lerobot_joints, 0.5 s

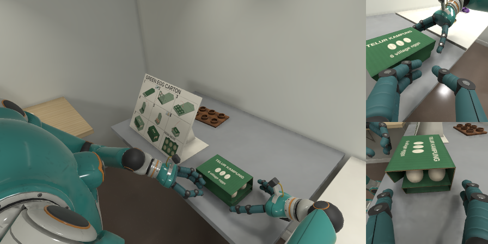R joints 47 48 -19 58 113 -84 0, 543 -255 41, 6 86 -50, 100 -7 0, 126, tips 0 -76 146, 12 74 147, -12 74 147. L joints 44 20 -54 116 10 -56 123, 429 -135 77, 56 -68 -47, -76 -65 3, 18, tips 0 18 146, 12 -18 146, -12 -17 147. Torso joints 461. Base. Camera 89 -478 644, 54 65 -54, 74 -67 -6
{"right_j1.pos": 47.3, "right_j2.pos": 48.1, "right_j3.pos": -19.3, "right_j4.pos": 58.3, "right_j5.pos": 112.5, "right_j6.pos": -83.7, "right_j7.pos": 0.0, "right_grip.pos": 100, "right_thumb_x.pos": 0.0, "right_thumb_y.pos": -75.7, "right_thumb_z.pos": 145.9, "right_index_x.pos": 11.5, "right_index_y.pos": 73.9, "right_index_z.pos": 147.1, "right_middle_x.pos": -11.5, "right_middle_y.pos": 73.6, "right_middle_z.pos": 146.9, "left_j1.pos": 44.5, "left_j2.pos": 20.3, "left_j3.pos": -53.8, "left_j4.pos": 116.2, "left_j5.pos": 9.7, "left_j6.pos": -56.4, "left_j7.pos": 123.1, "left_grip.pos": 14, "left_thumb_x.pos": 0.0, "left_thumb_y.pos": 17.9, "left_thumb_z.pos": 145.6, "left_index_x.pos": 11.5, "left_index_y.pos": -17.6, "left_index_z.pos": 146.5, "left_middle_x.pos": -11.5, "left_middle_y.pos": -17.4, "left_middle_z.pos": 146.8, "t1.pos": 461.0, "forward.pos": 0.0, "left.pos": 0.0, "turn_left.pos": 0.0}

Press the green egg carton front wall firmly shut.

{"right_j1.pos": 46.7, "right_j2.pos": 45.5, "right_j3.pos": -20.3, "right_j4.pos": 60.2, "right_j5.pos": 110.6, "right_j6.pos": -80.5, "right_j7.pos": 1.2, "right_grip.pos": 100, "right_thumb_x.pos": 0.0, "right_thumb_y.pos": -75.6, "right_thumb_z.pos": 146.0, "right_index_x.pos": 11.5, "right_index_y.pos": 73.8, "right_index_z.pos": 147.2, "right_middle_x.pos": -11.5, "right_middle_y.pos": 73.6, "right_middle_z.pos": 147.0, "left_j1.pos": 45.3, "left_j2.pos": 17.0, "left_j3.pos": -54.4, "left_j4.pos": 108.8, "left_j5.pos": 8.7, "left_j6.pos": -52.2, "left_j7.pos": 122.3, "left_grip.pos": 14, "left_thumb_x.pos": 0.0, "left_thumb_y.pos": 18.1, "left_thumb_z.pos": 144.9, "left_index_x.pos": 11.5, "left_index_y.pos": -18.2, "left_index_z.pos": 146.3, "left_middle_x.pos": -11.5, "left_middle_y.pos": -17.6, "left_middle_z.pos": 146.9, "t1.pos": 461.0, "forward.pos": 0.0, "left.pos": 0.0, "turn_left.pos": 0.0}
